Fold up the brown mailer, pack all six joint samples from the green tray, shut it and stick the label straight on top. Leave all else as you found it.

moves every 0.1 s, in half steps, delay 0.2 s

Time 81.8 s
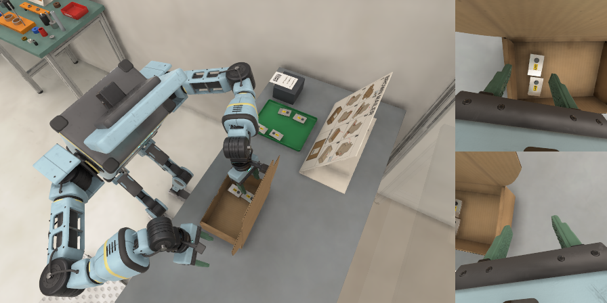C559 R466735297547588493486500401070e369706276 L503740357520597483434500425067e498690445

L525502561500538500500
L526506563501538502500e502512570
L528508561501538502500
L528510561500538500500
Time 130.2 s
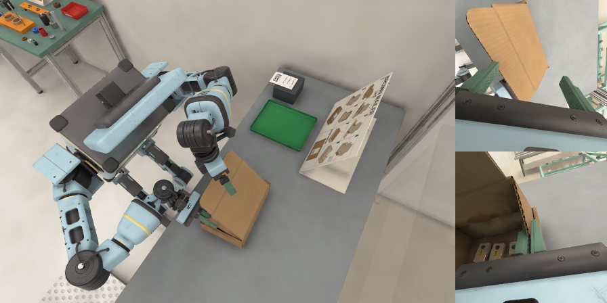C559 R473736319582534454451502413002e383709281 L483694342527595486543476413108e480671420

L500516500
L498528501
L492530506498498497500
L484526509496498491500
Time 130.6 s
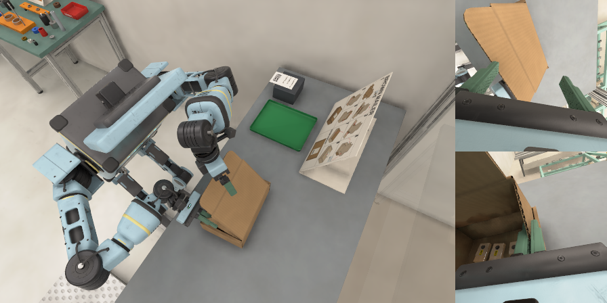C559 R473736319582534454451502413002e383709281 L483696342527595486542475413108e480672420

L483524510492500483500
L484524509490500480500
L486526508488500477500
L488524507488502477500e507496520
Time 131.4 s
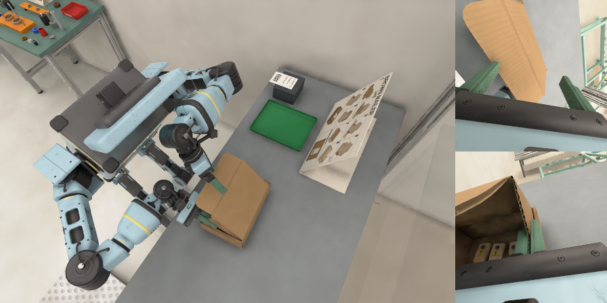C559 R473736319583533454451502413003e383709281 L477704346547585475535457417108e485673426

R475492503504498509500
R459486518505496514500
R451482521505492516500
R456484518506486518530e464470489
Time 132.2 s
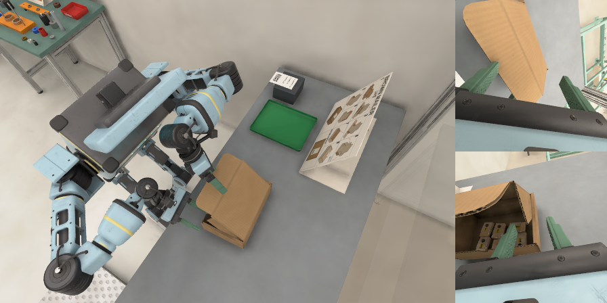C559 R461732322580549466462499408059e373703277 L477704346547585475535457417108e485673427

R496504481501466512500
R496504481503466510500
R497504480501466512500
R498504481501466512500e456486498 Le501500502
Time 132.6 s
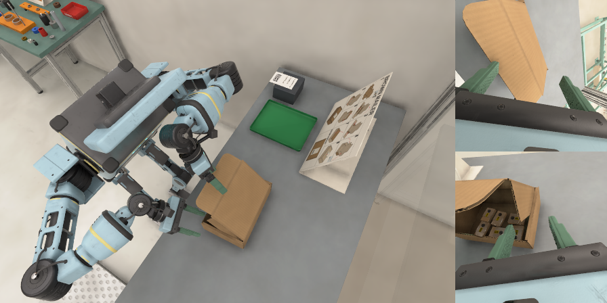C559 R459733318581557486485497401060e359703274 L477704346546585476535457417108e485673427

R501504484500464513500
R504506485500464513540
R506508488497466512500
R507506490496468511500
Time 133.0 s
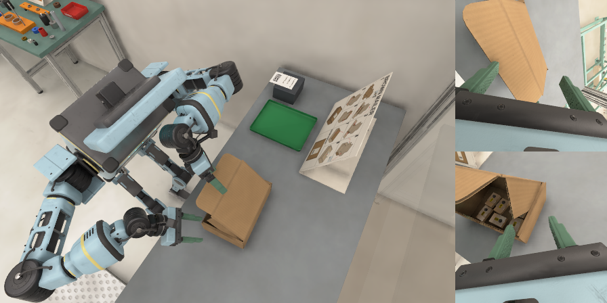C559 R459734315577563504507497400060e349701273 L477704346547585476535457417108e485673427

R511506494494468512500
R514508495492466513500
R517510500492466513500
R518512501491466512500
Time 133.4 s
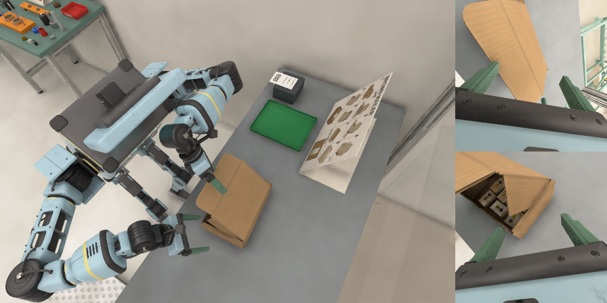C559 R461736312566572522535497406100e350700274 L477704346546585476535457417108e485673427

R520512503490468513500e549494509
R521510502490468513500e550492510
R521510502490466513500e554494512
R521512502490466513500
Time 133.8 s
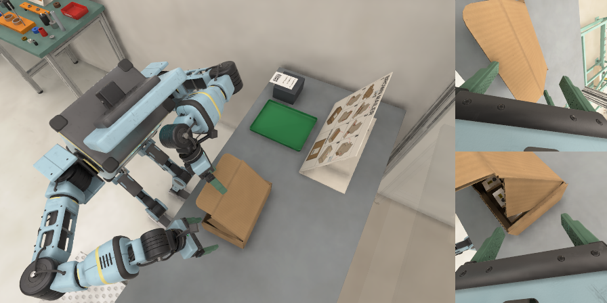C559 R464738313552579532557496418100e360700275 L477704346546585476535457417108e485673427

R521510502488466511500
R521510502490468513500
R520510503491470512500
R518512501491472512500
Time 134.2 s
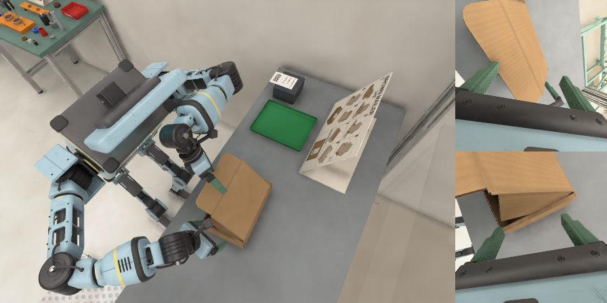C559 R469740313535586537577496436100e372700277 L477704346546585476535457417108e485673427

R516518501493476508500
R512522503494484505500
R507526502
R505528504498498501500e507506502
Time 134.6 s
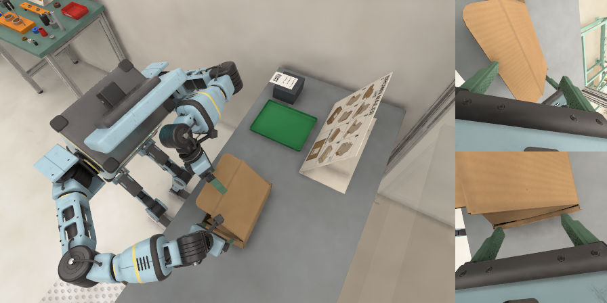C559 R472742314522590538587500451100e383700282 L477704346546585476535457417108e485673427

R502520503e504500502
R501516502 L503502498
hold
hold
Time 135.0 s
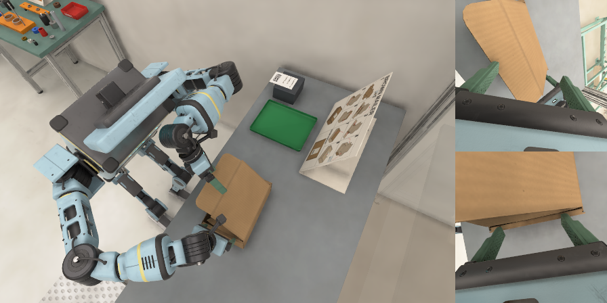C559 R473745314519590538589500454100e386701283 L477704346546585476535457417108e485673427

L500524500496500491500
L498546501491500484500
L500556500490500483500
L503558498491500484500
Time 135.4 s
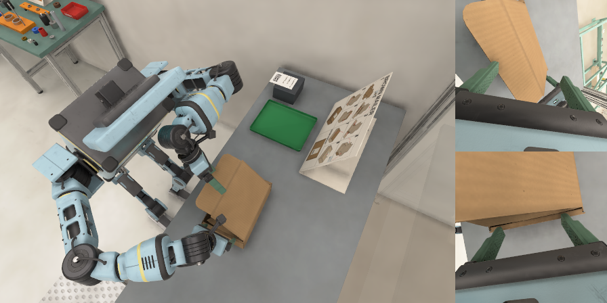C559 R473745314519590538589500454100e386701283 L476705346549584475534455417109e485673427

L506558495493502488500
L509558496496502491500
L514558492499500498500
L518556491503500508500e509526498
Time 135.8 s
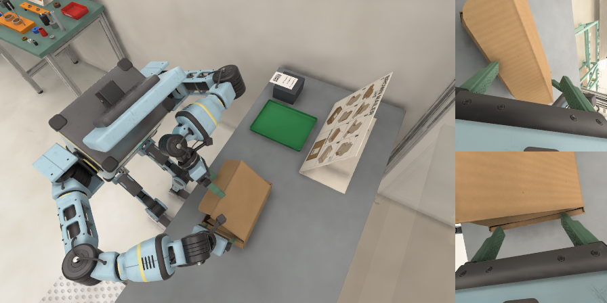C559 R473745314519590538589500454099e385701283 L476718346557576470529447420108e487678427

L522552489509500516500
L522546489512500523500
L519538488514500529500
L516532491517502532500
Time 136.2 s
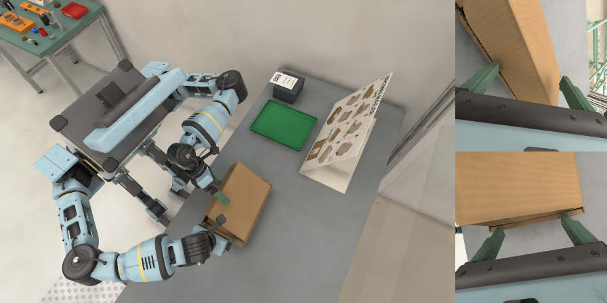C559 R473745314519590538589500454100e386701283 L478727345553580472532451419108e489683426

L514528492517502532500
L511528494515500531500
L502534499514500529500
L491540504513502528497
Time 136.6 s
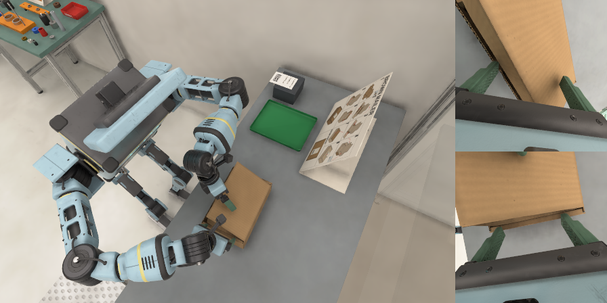C559 R473745314519590538589500454100e386701283 L482735343531594484542472414109e491690424

L491532504510502517500
L497518502509502508500
hold
hold
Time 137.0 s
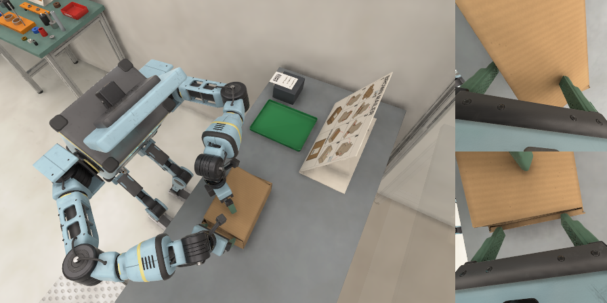C559 R473745314519590538589500454099e385701283 L480740344517598489546483413108e491695423

hold
hold
L486508508e498496497
L472510516e500492503
L472516516e501500502
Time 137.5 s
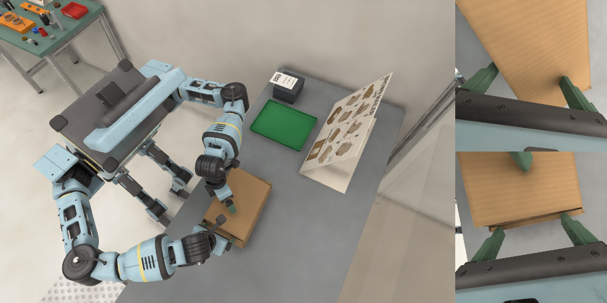C559 R473745314520590538589500454100e385701283 L480740344516598490546484413108e491695423

L480524510
L489532506
L494532505
L498528501
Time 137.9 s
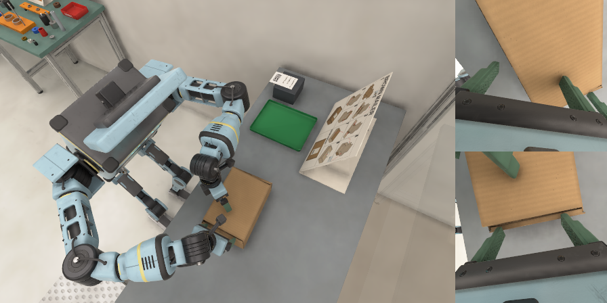C559 R473745314519590538589500454100e385701283 L476743347516598491545484412107e492695424

L500524500
L500522500
hold
hold
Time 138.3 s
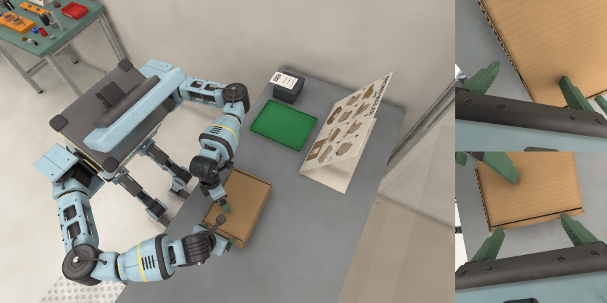C559 R473745314519590538589500454100e386701283 L475747347517598490545483412107e492698424

R502484503498502501460 L500478500
R507456510498504501460 L502442506508500504460
R521446529496510501460 L509430526507494502460
R531456549494518502460e532460526 L518452554507488500460e509470536
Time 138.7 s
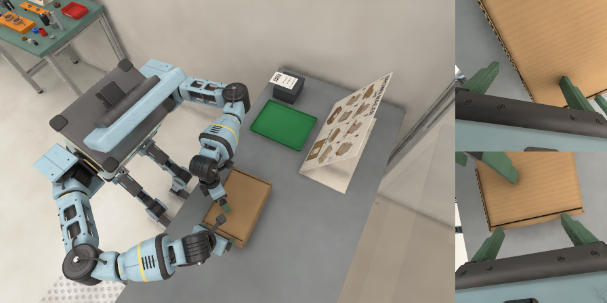C559 R473745314519591538589501454098e386701283 L475746347516598490545484412107e492697424

R540466560495522504460e537460533 L530478577508482497460e519478558
R541472555495522504460 L536492593508476497460e524490572
R525484534497514502460 L536500598509476498474e524498579
L535500598508476497500e516484582
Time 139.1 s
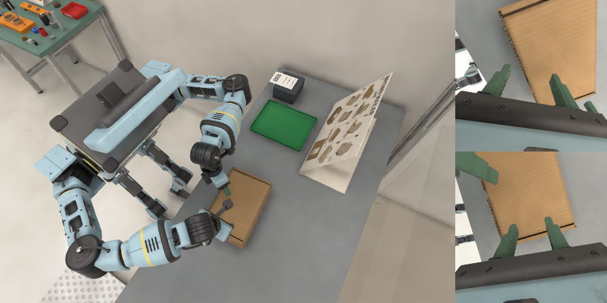C559 R479735323522592532583500444040e392693288 L478735357517598496552487416062e494691432

R500500500 L535500598506476495500e509474586
L535500598504478495500e508484594
L535502601499482496500e506502602
L536502603495486494500e501512609
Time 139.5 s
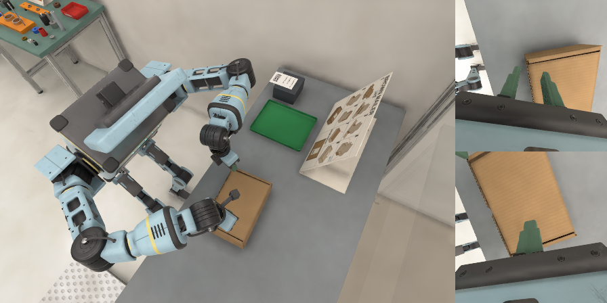C559 R482733327523593530579500439000e395690291 L486735378520598503566489426036e498688449

L533502598491490492500e493514615
L531500592488492491500
L531500589486496488500
L533500588483498488500
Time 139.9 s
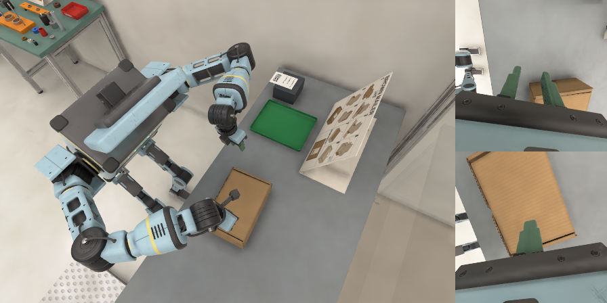C559 R482733328523593530579500439000e395690291 L494735400524597502573483434036e498689473

L530500587480500487500
L530500587479502485500
L530500587477504482500
L531498589474504482500
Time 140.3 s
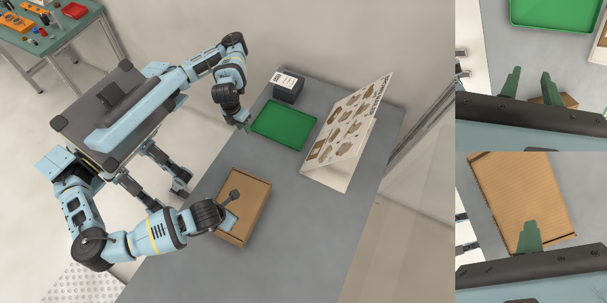C559 R482733328523593530579500439000e395690291 L500735419533594490572468439036e490697500

L528498589475504483500
L528498589475504483500
L529498586477502482500e372554575
L529498586480500483500e377556559
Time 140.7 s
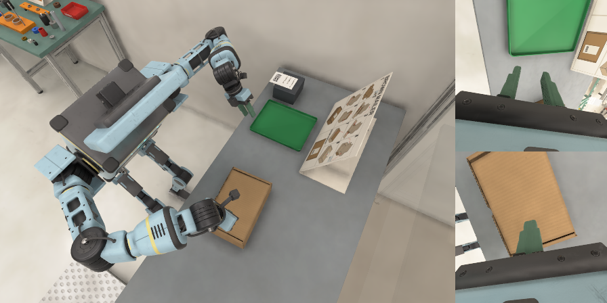C559 R482733328523593530579500439000e395690291 L506735438544586473565449444036e469708526

L528498589480500483500e378554543
L530498595478500481500e378550531
L533496598480498480500e390550517
L532496601483494480500e412546503
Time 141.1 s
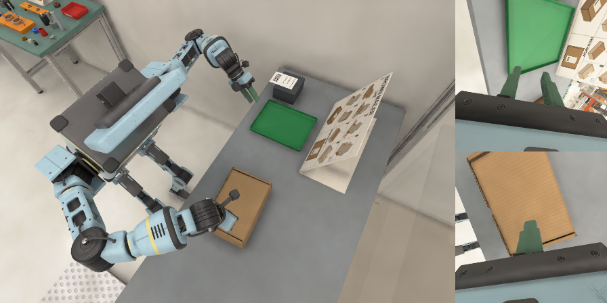C559 R482733328523593530579500439000e395691291 L512735457554574459557432453036e442720540

L531496599484492482500e428542496
L530498597487492482500e442542493
L529496596487490482500e452526493
L529498596488490484500e461518494
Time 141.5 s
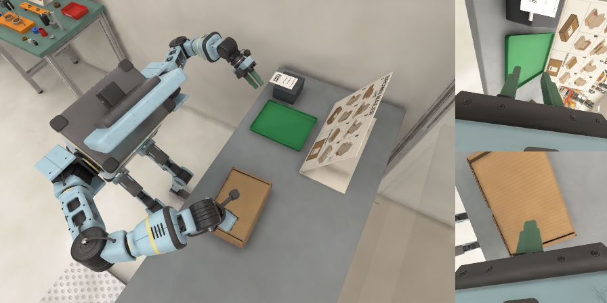C559 R482733328523593530579500439000e395690291 L519734479565559452547419465036e422730541

L529498596490490483500e468506497
L527498590490490483500e476512495
L517498557
L507498520498496497500
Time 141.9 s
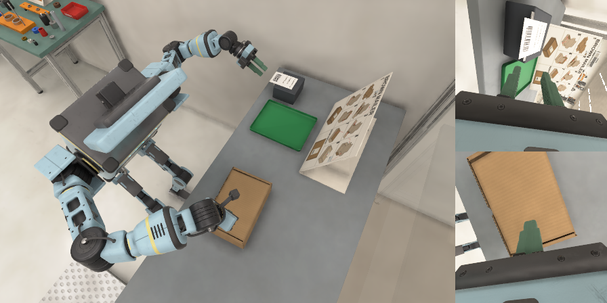C559 R482732328523593530579500439000e395690291 L525733499575545452538411476036e413734540

hold
hold
L510524493492500486488e488516494
L520546487484500472500e482536486
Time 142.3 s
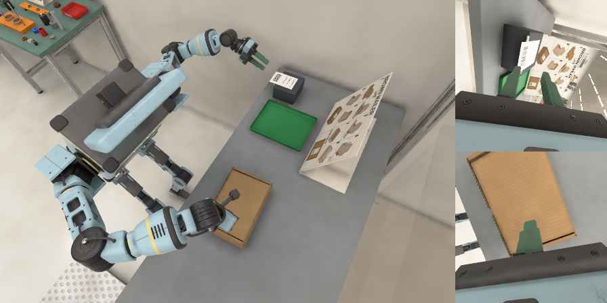C559 R482733328523593530579500439000e395690291 L527733507579541453535409480036e412736540

L526552485482498469500e490550480
L531542482484498472500e505550479
L538528477486498478500e522540483
L539514476490500483500e532528489
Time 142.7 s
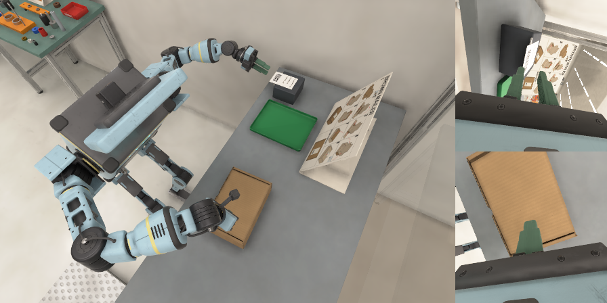C559 R482733328523593530579500439000e395690291 L531740504584524451520403488024e410742537

L526504485
hold
hold
L499500498500500500476
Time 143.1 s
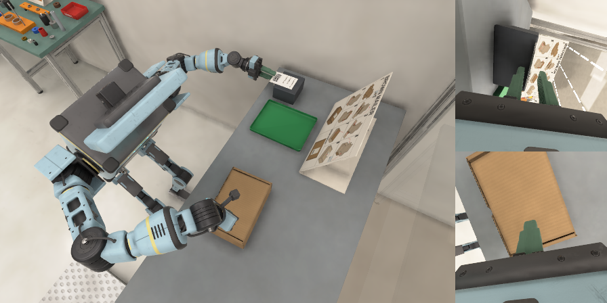C559 R482733328523593530579500439000e395690291 L538744500586509450508400495024e415749535

hold
hold
hold
hold
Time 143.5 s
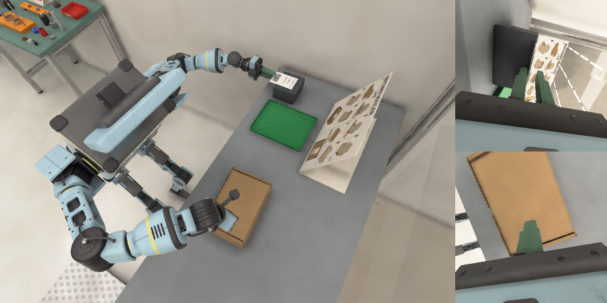C559 R482733328523593530579500439000e395690291 L538744500586509450508400495009e415748535

hold
L494480505e494480509
L488458507e488454521
L473436507500502500500e477434527
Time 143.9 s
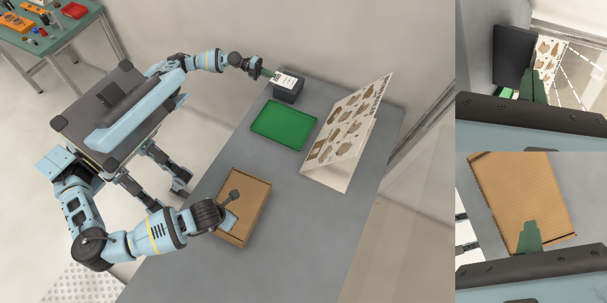C559 R482733328523593530579500439000e395690291 L538744500586509450508400495000e415748535

L465428496501506502500e475432523
L464440465504514505500e485446516
L467460432505522506500e504456512
L466470411506528508500
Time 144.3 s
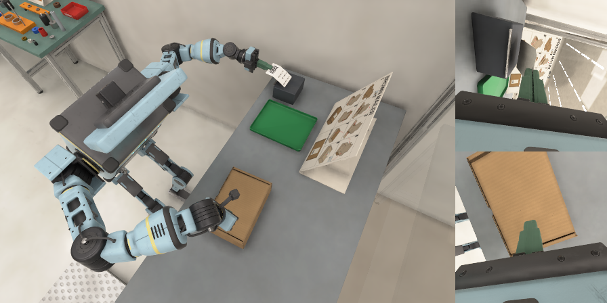C559 R482732328523593530579500439000e395690291 L532731500584510447509401494000e411736540

L464474402507532510500
L463476396509534508500
L464480395509534508500
L466482391508534507500
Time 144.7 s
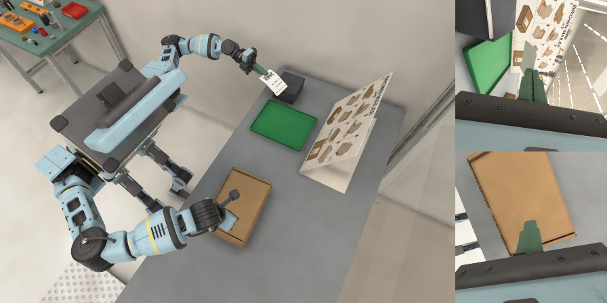C559 R482733328523593530579500439000e395690291 L525724481571519432513402487000e413726542

L468484389508534504500
L470488395508532501500
L473492403506530501500e568486492
L476492403504530499500e576494486
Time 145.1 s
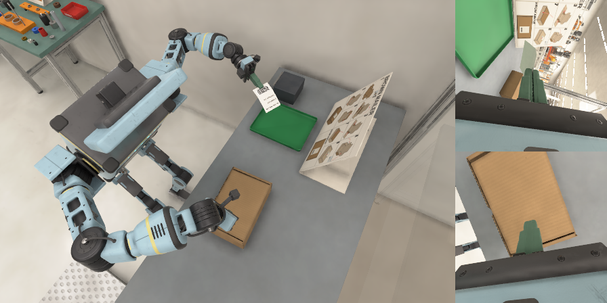C559 R482733328523593530579500439000e395690291 L518720457551526418513403477000e424719543

L479494401506530498500
L478498397506530498500
L478500397505530496500
L478500399502530496500
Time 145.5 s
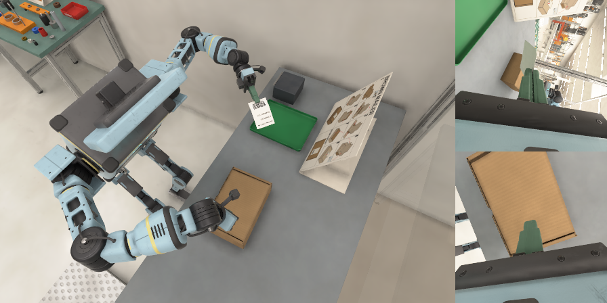C559 R482733328523593530579500439000e395690291 L513719436532530410506405471000e441716540

L479504401502530499500
L480508400500530500500
L481510400497530500500
L482514402494530502500
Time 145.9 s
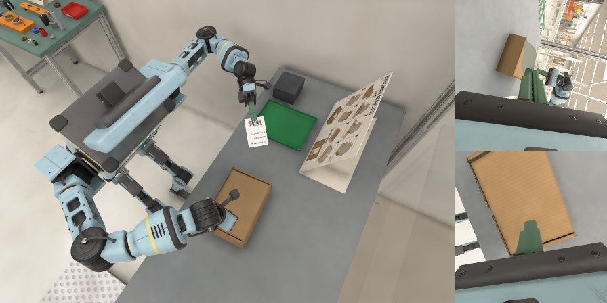C559 R482733328523593530579500439000e395690291 L509719416514531406498405468000e460712532

L483516400492530503500
L483520400491530504500
L483522400488530507500
L483526403486530508500e562544406
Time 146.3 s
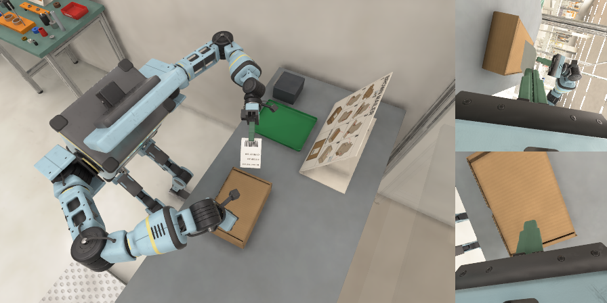C559 R482733328523593530579500439000e395690291 L505723392489527404492404473000e479709517

L484526405486530508500e553566401
L485526406484528509500e541580395
L487526412486526508500e529584391
L491534437490520507500e512576416
